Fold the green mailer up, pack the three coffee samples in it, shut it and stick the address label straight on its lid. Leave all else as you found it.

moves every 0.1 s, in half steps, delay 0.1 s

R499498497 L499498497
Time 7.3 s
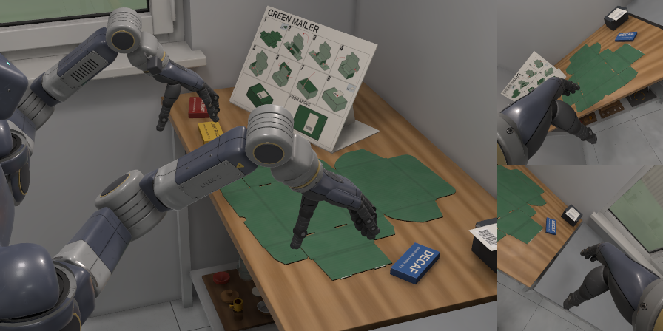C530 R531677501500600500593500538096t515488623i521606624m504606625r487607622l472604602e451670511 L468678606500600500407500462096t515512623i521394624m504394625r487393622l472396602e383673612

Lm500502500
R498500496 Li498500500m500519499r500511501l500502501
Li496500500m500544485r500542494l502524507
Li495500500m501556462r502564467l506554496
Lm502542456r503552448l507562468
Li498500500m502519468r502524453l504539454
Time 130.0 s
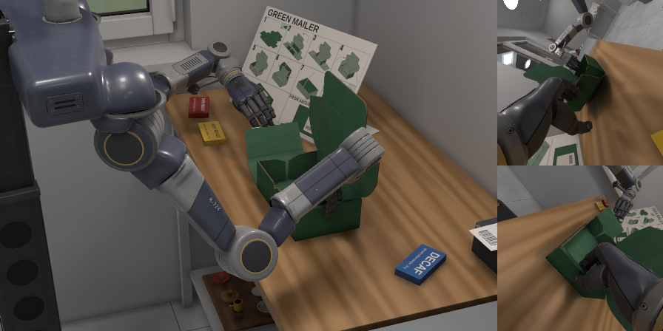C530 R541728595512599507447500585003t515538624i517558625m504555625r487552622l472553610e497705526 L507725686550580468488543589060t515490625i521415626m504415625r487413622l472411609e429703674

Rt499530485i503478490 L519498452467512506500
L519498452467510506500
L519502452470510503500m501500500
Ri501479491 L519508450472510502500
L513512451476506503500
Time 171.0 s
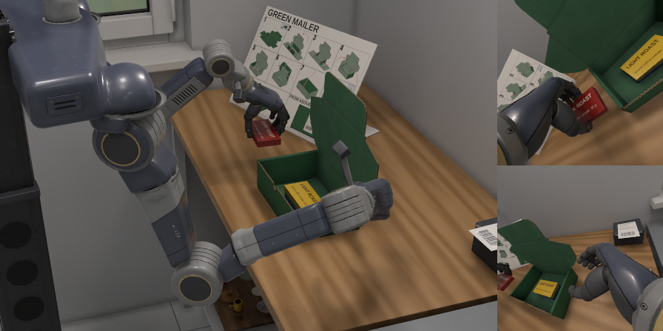C530 R552701571473553580595500531052t515513624i521580625m504580625r488581622l473583609e476717527 L512714660497599515402500478052t515489624i521422625m504422625r488422622l472426609e430714654

L550494406498492499500
L550494406498492499500
L549494405500494500500
L548498406501494498500
L539516422500496497500
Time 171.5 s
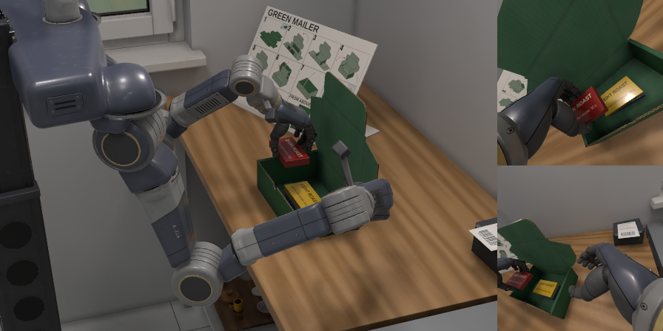C530 R552701571473553580595500531052t515513624i521580625m504580625r488581622l473583609e476717527 L526713633495599515404499472052t515489624i521422625m504422625r488422622l472426609e447708649

L528536444498496499500
L513558472
L503568492
L498562503e475518504
L496544502t500480498i500510499m500507499r500502500
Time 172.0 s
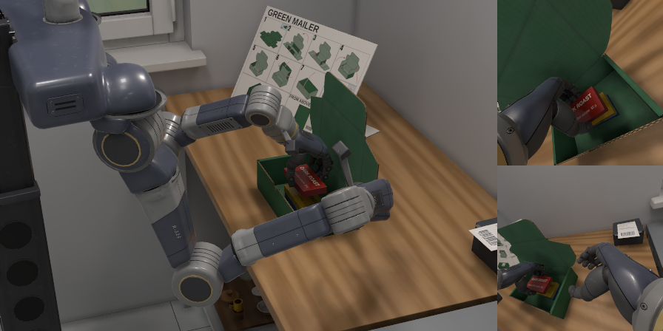C530 R552701570473553580595500531052t515513624i521580625m504580625r488581622l473583609e476718527 L533727620495599515405500469052t515489624i521422625m504422625r488422622l472426609e449708643

L497522500t500493500i500503500m500502500r500501500
Lt500501500i500499500m500499500r500499500l500499500
Lt500502500i500498500m500498500r500498500l500497500
Lt500503500i500497500m500496500r500496500l500496500
Lt500504500i500496500m500496500r500495500l500495500
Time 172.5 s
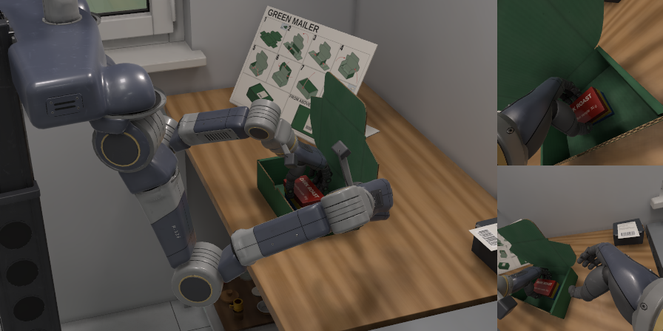C530 R552701570473553580595500531052t515513624i521580625m504580625r488581622l473583609e477718527 L533731620495599515405500469056t515492624i521420625m504421626r488421622l472425609e448709643

Lt500506500i500491500m500491500r500490500l501487500
Lt500503500
Lt500501500
Lt500499500l500497499
Ll500498499
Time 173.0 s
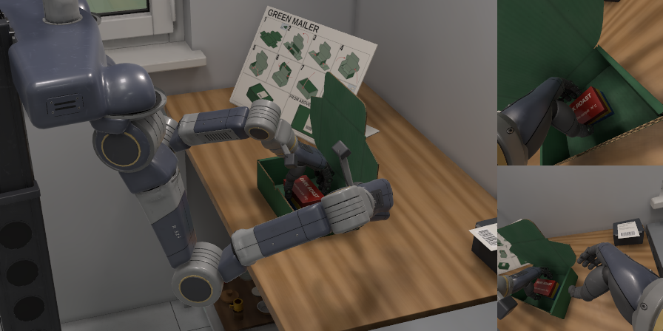C530 R552701570473553580595500531052t515513624i521580625m504580625r488581622l473583609e477718527 L533731620495599515405500469070t515497624i521411625m504411626r488411622l473411609e448709643

hold
hold
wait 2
L498498503
L497498505
hold
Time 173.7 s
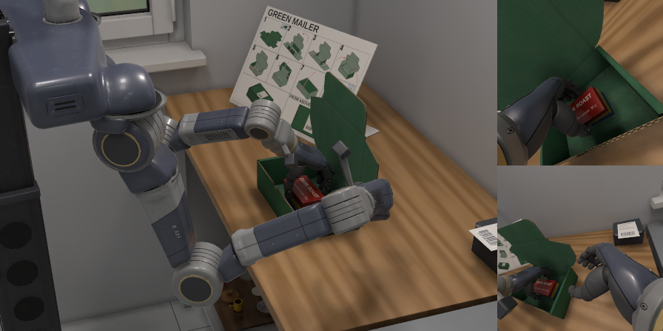C530 R552701570473553580595500531052t515513624i521580625m504580625r488581622l473583609e477718527 L533731620495599515405500469070t515496624i521411625m504411626r488410622l473409608e448709643

hold
hold
L498460499
L497422500t500496500i500504500m500504500r500504500l500507501
L494416505496500495500t500488500i500512500m500512500r500512500l500515501
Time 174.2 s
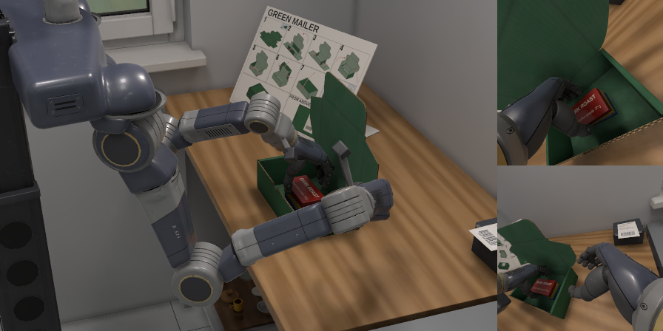C530 R552701570473553580595500531052t515513624i521580625m504580625r488581622l473583609e477718527 L533725621496599515405500469070t515496624i521411625m504411626r488410622l473409608e449709643

L490432510491500489500m500512500l500514501
L485454521486500478500t500489500i500512500m500512500r500512500l500512500
L479474529479500470500t500490500i500512500m500513500r500512500l500510500
L476486534474500464500t500491500i500512500m500511500r500512500l500504500
L476492534472500463500t500490500i500506500m500506500r500505500l500504500
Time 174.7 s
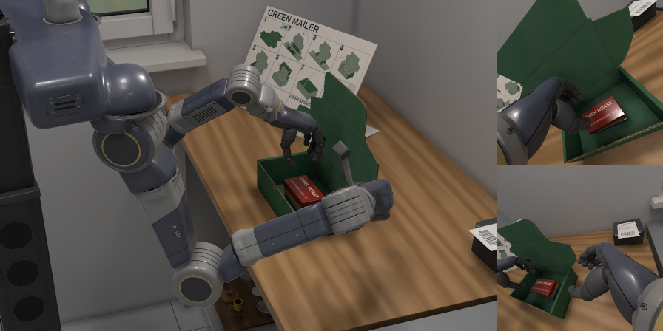C530 R552701570473553580595500532052t515513624i521580625m504580625r488581622l473583609e477718527 L530711626518598499407517467032t515479625i521431626m504432626r488431622l473430609e440713645

L484496523483500476500t500498499i500502499m500502499r500504500l500502500
Lt501488497i500508498m500505498
Lt500499500i500501500m500501500
Lt501489498i500505499m500503499
Lt499502501i500497501m500498501
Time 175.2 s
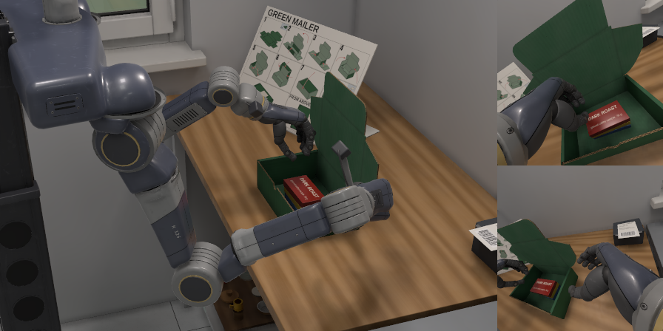C530 R552701570473553580595500531052t515513624i521580625m504580625r488581622l473583609e477718527 L529711628528595492409524466018t516470623i521437625m504436625r488434622l473432609e431717644

hold
hold
L496498499
hold
L497500500
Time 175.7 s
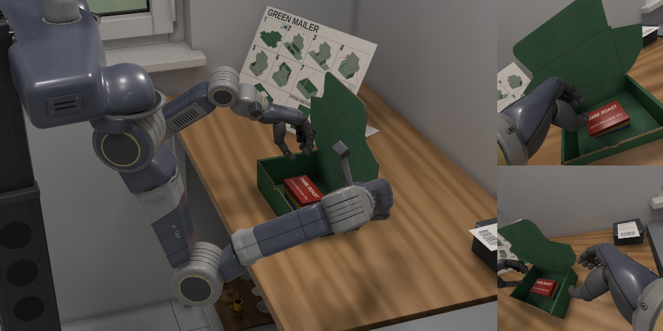C530 R552701570473553580595500531052t515513624i521580625m504580625r488581622l473583609e477718527 L528711628528596492409524466021t515471624i521435625m504434625r488434622l473432609e431717644

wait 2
R540498519 L505516496504500501500
R582498537 L513532492506500502500
R597500543 L518540488508500503500
R595500543 L517540490508500503500
R579500544501502498500 L511536491506500502500
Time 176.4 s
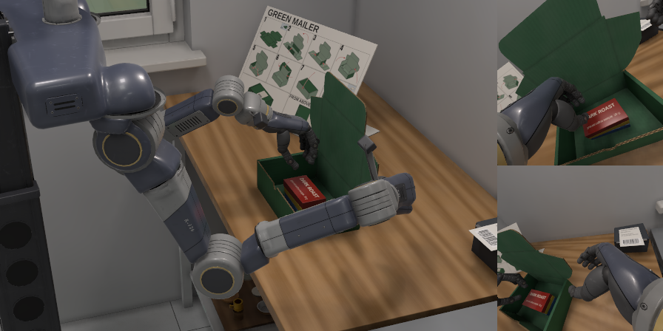C530 R567702577473553580595500532052t515513624i521580625m504580625r488581622l473583609e488712528 L531717627527596496409524467021t515471624i521435625m504434625r488434622l473432609e431717643

R558504546 L506532492504500501500
R527510549503502500500 L502530497
R501514550 L500528500
R486516539503502500500 L497524500
R478512524504502501500 L497520500t500501501
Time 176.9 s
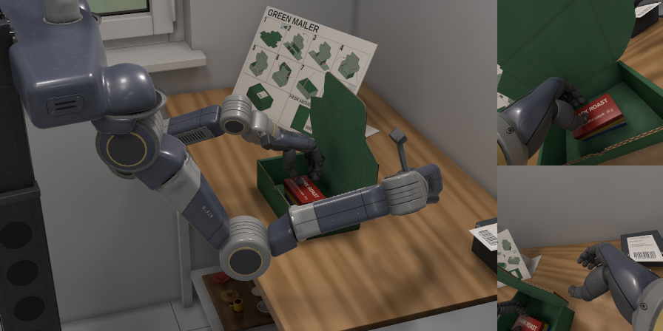C530 R579704590473551581595500532052t515513624i521580625m504580625r488581622l473583609e496706533 L533726626526597499408524468021t515471624i521435625m504434625r488434622l473432609e429718642

R470510503 L499520502502500501500t500503501
R466508486t500498500i500502500m500502500r500502500l500502500 L502520501
R461508482 Lt499506502
R455506487t500495500i500504500m500504500r500504500l500503500
R451504497t500494500 Lt499507502
